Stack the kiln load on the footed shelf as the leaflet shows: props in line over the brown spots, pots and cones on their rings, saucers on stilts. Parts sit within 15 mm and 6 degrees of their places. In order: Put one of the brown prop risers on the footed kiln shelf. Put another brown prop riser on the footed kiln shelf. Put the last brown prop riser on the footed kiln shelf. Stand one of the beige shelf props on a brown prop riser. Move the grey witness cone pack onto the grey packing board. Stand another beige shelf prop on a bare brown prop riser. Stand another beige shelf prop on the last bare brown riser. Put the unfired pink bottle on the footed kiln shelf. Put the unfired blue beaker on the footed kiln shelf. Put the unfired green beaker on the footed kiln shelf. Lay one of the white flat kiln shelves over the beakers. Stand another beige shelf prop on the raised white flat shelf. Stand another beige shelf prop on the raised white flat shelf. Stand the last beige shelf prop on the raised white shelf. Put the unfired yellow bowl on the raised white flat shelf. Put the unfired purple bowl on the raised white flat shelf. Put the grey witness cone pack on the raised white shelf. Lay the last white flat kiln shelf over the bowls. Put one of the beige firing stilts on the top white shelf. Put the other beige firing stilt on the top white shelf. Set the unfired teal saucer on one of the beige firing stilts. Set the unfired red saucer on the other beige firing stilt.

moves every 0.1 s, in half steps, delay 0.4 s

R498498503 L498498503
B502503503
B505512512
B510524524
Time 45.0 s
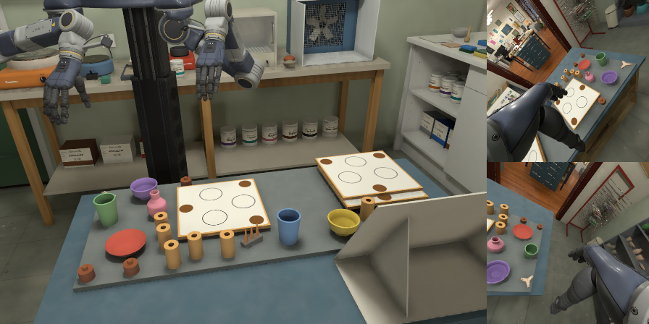C529 R381594492500600500478500403096t515488623i521606624m504606625r487607622l472604602e311558537 L469591520500600500522500597096t515512623i521394624m504394625r487393622l472396602e501599588

R510502497 B515535536
B519545545
B522552551
B523556555
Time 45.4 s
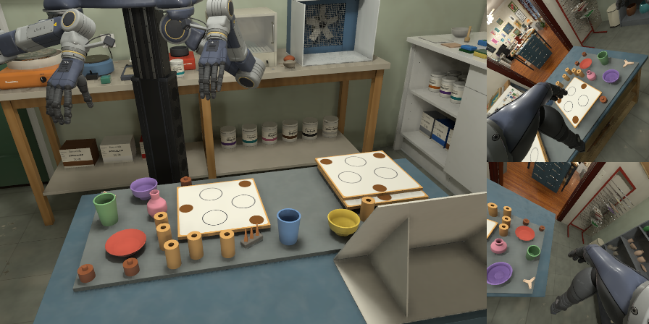C529 R385594491501600500480500402096t515488623i521606624m504606625r487607622l472604602e314558534 L473590521500600500520500598096t515512623i521394624m504394625r487393622l472396602e504598588

B523557557
B522556556
B521552553
B518545546
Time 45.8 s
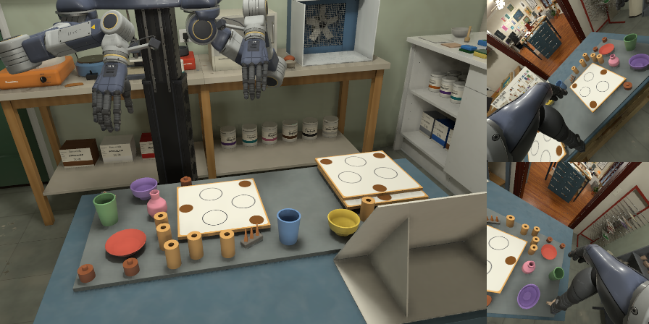C529 R423594477500600500494500400096t515488623i521606624m504606625r487607622l472604602e342558513 L506591520500600501506500600096t515512623i521394624m504394625r487393622l472396602e523599591

B515536537
B511526527
B507515515
hold
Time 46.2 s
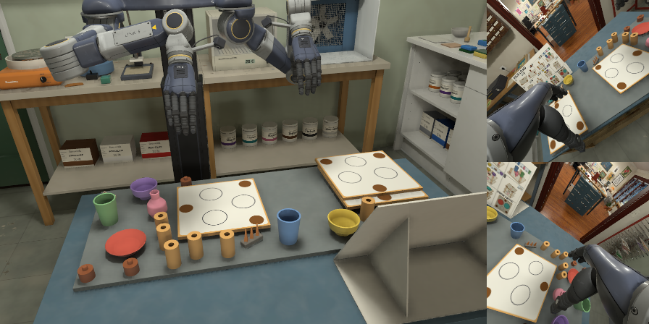C529 R468594470500600500511500401096t515488623i521606624m504606625r487607622l472604602e382558492 L542591526499600500489500599096t515512623i521394624m504394625r487393622l472396602e547599599

hold
hold
L502500501
hold
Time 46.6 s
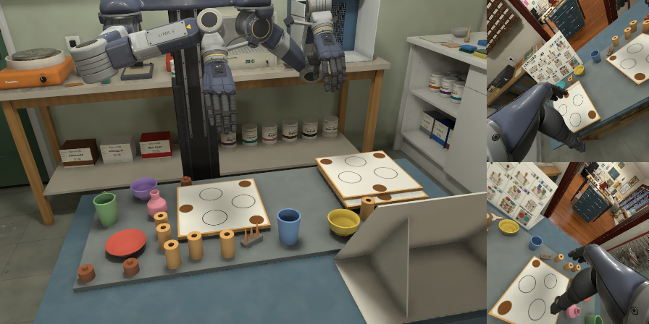C529 R486594470499600500518500402096t515488623i521606624m504606625r487607622l472604602e403558483 L557591530499600500482500598096t515512623i521394624m504394625r487393622l472396602e559598605

hold
hold
hold
hold
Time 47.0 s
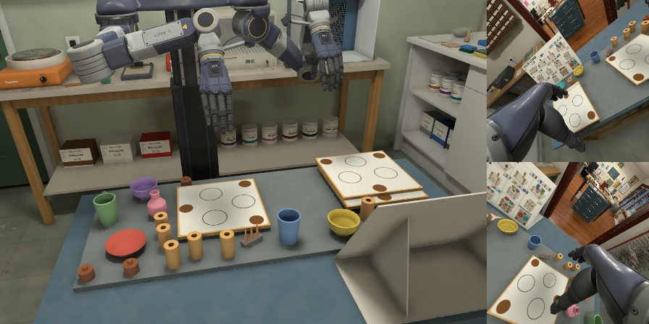C529 R484594470500600500518500402096t515488623i521606624m504606625r487607622l472604602e403558483 L555591530500600500482500598096t515512623i521394624m504394625r487393622l472396602e559598605

hold
hold
Li501500500r500507501l500501501
Li502500500m501500500r500533498l502518507
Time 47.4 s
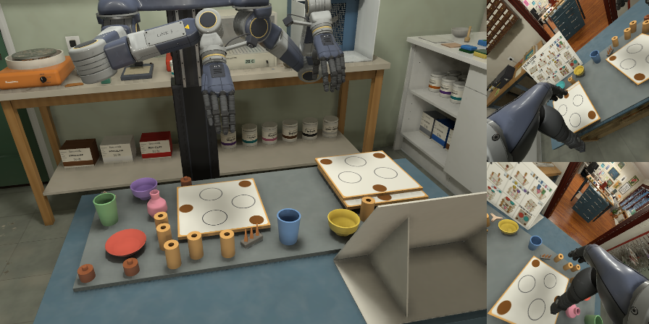C529 R485594469500600500518500402096t515488623i521606624m504606625r487607622l472604602e404558483 L556591530500600500482500598096t515512623i521394624m504394625r487393622l472396602e559599605

Li502500500m502500500r502561474l505549500
Lr502554453l507562474
Lr504530452l505542454
Lr502507474l503514461
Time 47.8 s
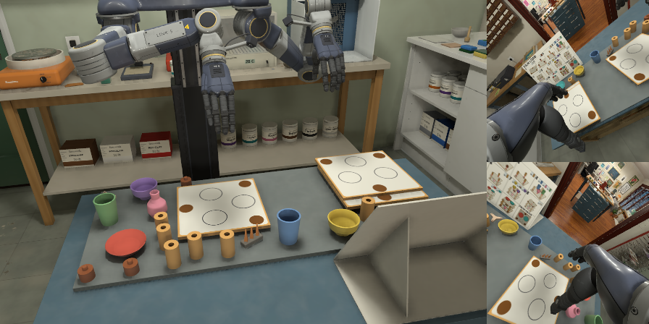C529 R485594469500600500518500402096t515488623i521606624m504606625r487607622l472604602e404558483 L556591530500600500482500598096t515512623i522394624m504394625r488398622l472397603e559599605

Lr500501492l501501483
Lr500500495l501500494
Lr500499495l500500496
Ri501500500r500494501l500499500 Lr500500498l500500498
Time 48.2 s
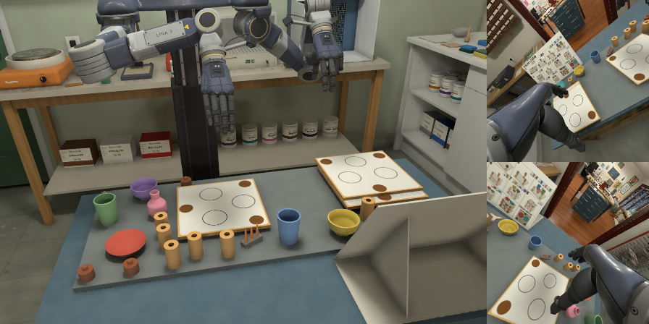C529 R485594469500600500518500402096t515488623i521606624m504606625r487607622l472604602e404558483 L556591530500600500482500598096t515512623i523394624m506394625r490460574l478462571e559599605

Ri502500500m501500500r500467498l502482507 Lr500500499l500500499
Rm502500500r502439474l505451500
Ri502500500m502500500r502445453l507438474
Rr504471452l505457454
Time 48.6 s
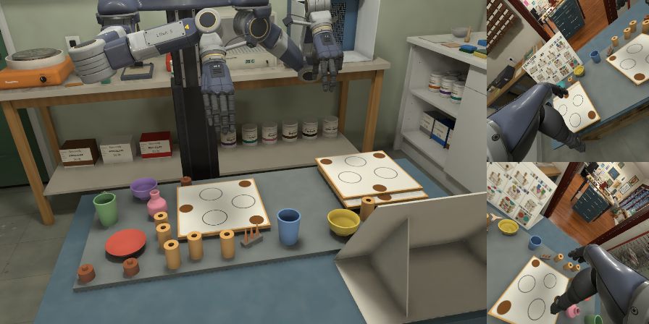C529 R485594469500600500518500402096t515488623i521606624m504606625r487607622l472604602e404558483 L556591530500600500482500598096t515512623i523394624m506394625r490460567l479461560e559599605

Rr502495472l503486462
Rr500499489l501500481
Rr500500495l501501493
Rt500507501i500490501m500493500
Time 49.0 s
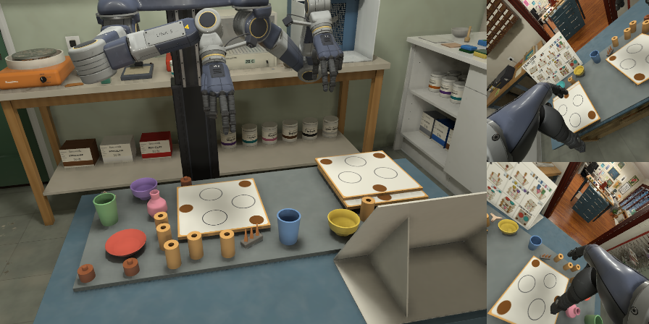C529 R485594469500600500518500402096t515488623i524605624m506606625r490542586l477543591e404558483 L556591530500600500482500598096t515512623i523394624m506394625r490460566l479461560e559599605

R499496502t500512501i500485501m500488500
R496498499t500512501i500487500m500488500
R486504495500498500500t500513500i500489500m500488500
R475514486t500513500i500488500m500488500
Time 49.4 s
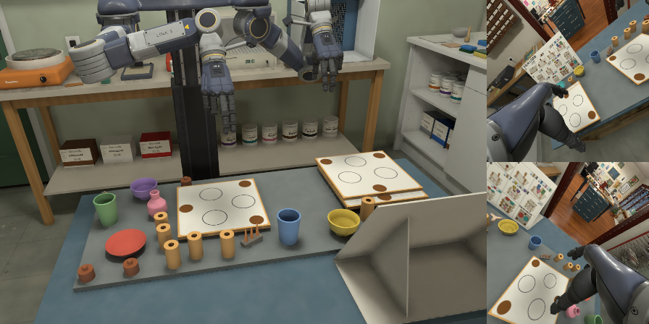C529 R485594469500600500518500402096t515488623i524605624m506606625r490540567l479539561e404558483 L556591530500600500482500598096t515512623i523394624m506394625r490460566l479461560e559599605

R462522474500496500500t500513500i500495500m500488500
R448530463500494500500t500505500i500495500m500495500
R435540454500492500500t500504500i500497500m500495500e420524510
R427546448498492499500t500501500i500498500m500499500e415524517
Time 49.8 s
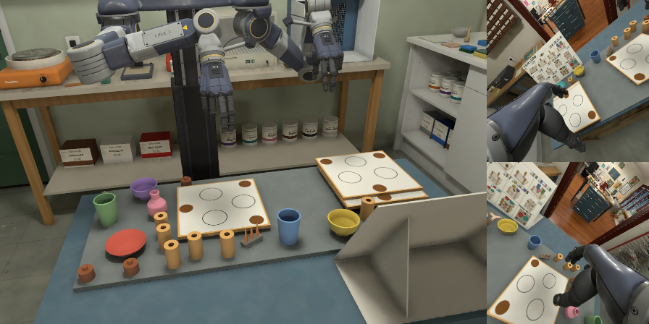C529 R484595468500600500519500402069t515504624i524587625m506590625r490540566l479539560e403558483 L556591530500600500482500598096t515512623i523394624m506394625r490460566l479461560e559599605

R422548447498490499500t500510499i499495499m500494499r500500498l500500498
R420550443500490500500t500501500i500499500m500499500r500500499l500499500
R420550443500492500500m500499500r500500501
R420550443500492500500r500500501l500500501e435526534
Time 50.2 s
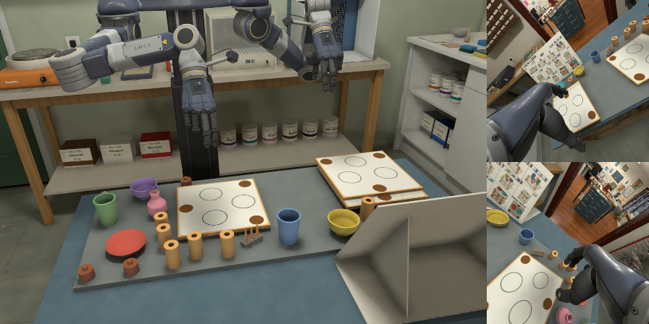C529 R472603459499600500523500403052t515513624i524580625m506581625r490540566l479539560e390563485 L556591530500600500482500598096t515512623i523394624m506394625r490460566l479461560e559599605

R420550443500490500500e442522534
R420550443498490499500e449522535
R420550443498492499500e459522532
R420550443500492500500e470522527
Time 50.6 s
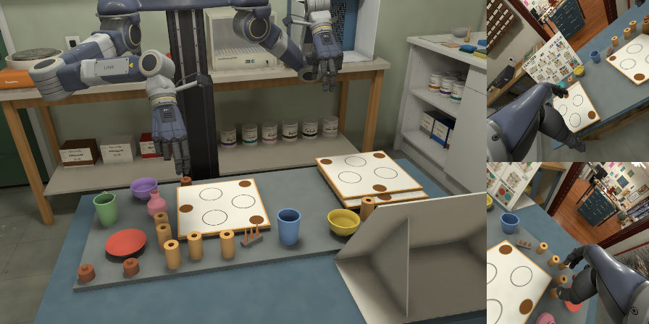C529 R455614446499600500530500405048t515516624i524578625m506579625r490540566l479538560e372571491 L556591530500600500482500598096t515512623i523394624m506394625r490460566l479461560e559599605

R421550441500490500500e478520523
R423550443498490499500e487520518
R422550444498490499500e493518512
R422550444498492499500e501516506
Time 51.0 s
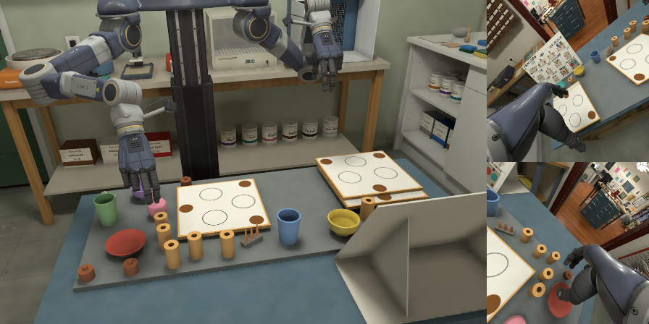C529 R438625433500600500537500407049t515515624i524578625m506579625r490540566l479539560e361575498 L556591530500600500482500598096t515512623i523394624m506394625r490460566l479461560e559599605

R425546444498492499500
R433542450499492502500
R443536460499492502500
R457526470
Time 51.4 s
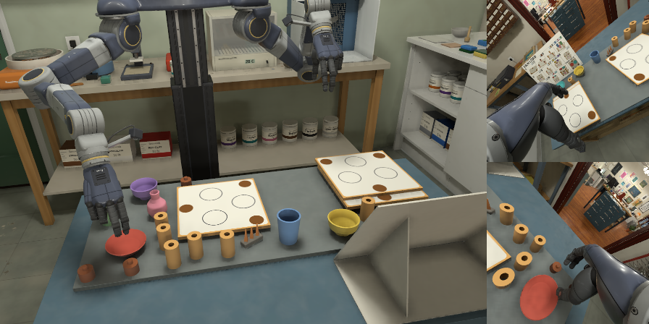C529 R421637420500600501544501410049t515515624i524578625m506579625r490540566l479539560e358579502 L556591530500600500482500598096t515512623i523394624m506394625r490460566l479461560e558599605

R472518481498496499500
R484510491
hold
R497498500499500502500
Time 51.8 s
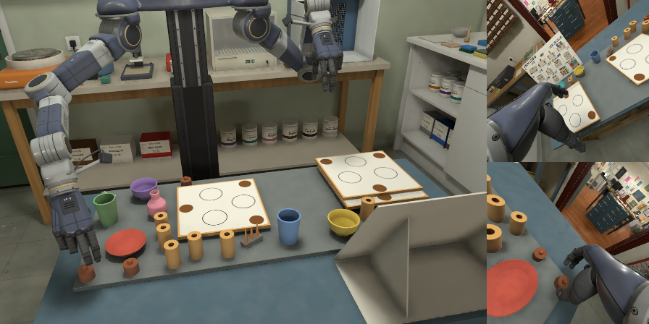C529 R407646409500600501549500413049t515515624i524578625m506579625r490540566l479539560e361583501 L555591530500600500482500598096t515512623i523394624m506394625r490460566l479461560e559599605

R499498502
hold
R499502502
R499508502
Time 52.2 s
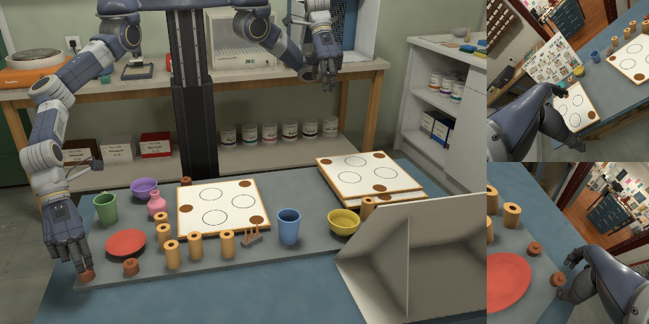C529 R404648407501600500550500413049t515515624i524578625m506579625r490540566l479539560e363585500 L555591530500600500482500598096t515512623i523394624m506394625r490460566l479461560e558599605

R499518502
R499532502
R502536501
R499530502
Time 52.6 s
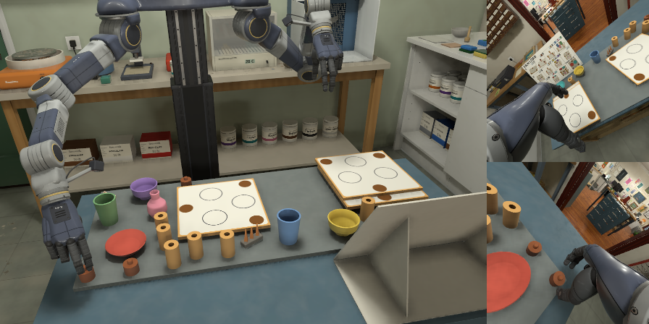C529 R404649406500600500550500413049t515515624i524578625m506579625r490540566l479539560e363585500 L555591530500600500482500598096t515512623i523394624m506394625r490460566l479461560e559599605

R499518502
hold
hold
hold
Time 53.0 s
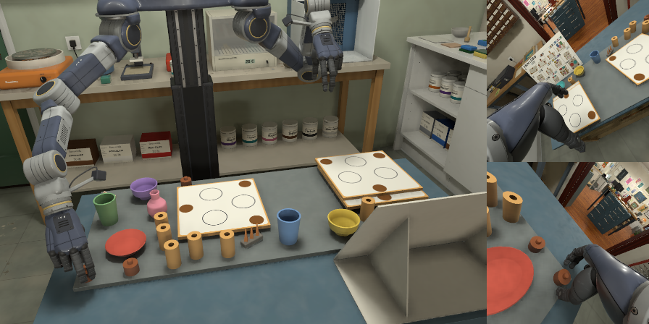C529 R404655406500600500550500413049t515515624i524578625m506579625r490540566l479539560e366588500 L555591530500600500482500598096t515512623i523394624m506394625r490460566l479461560e559599605

hold
hold
R498496503
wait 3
R500500503t500508500i500492500m500493500
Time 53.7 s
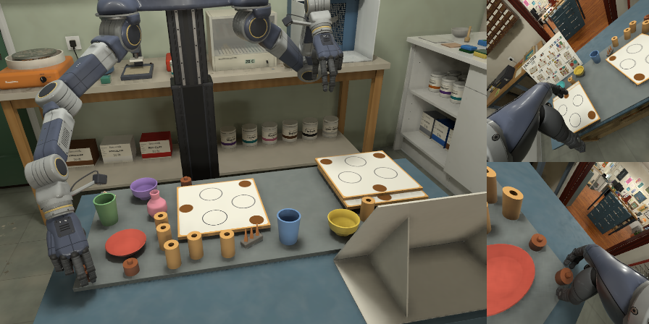C529 R404657406500600500550500413049t515515624i524578625m506579625r490540566l479539560e367589500 L555591530500600500482500598096t515512623i523394624m506394625r490460566l479461560e559599605

R500502503t500513500i500488500m500488500
Rt500512500i500488500m500488500
Rt500511500i500492500m500489500
Rt500500499i500499500m500500499
Rt501505498i499497499m500499498r500500499l500500499
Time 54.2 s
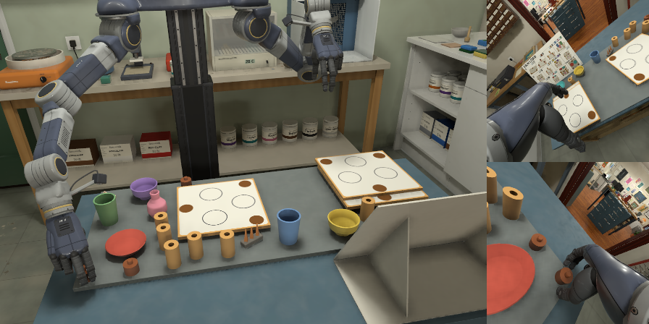C529 R404657406500600500550500413041t515518624i524574626m506575625r490540566l479539560e367589500 L556591530500600500482500598096t515512623i523394624m506394625r490460566l479461560e559599605

Rt501511497i499495498m500497498r500500497l501500497
Rt501513497i499494498m500495498
R500494503r500500497l501501497
R506488505t501513497i499493498m500494498r500500497l501500497
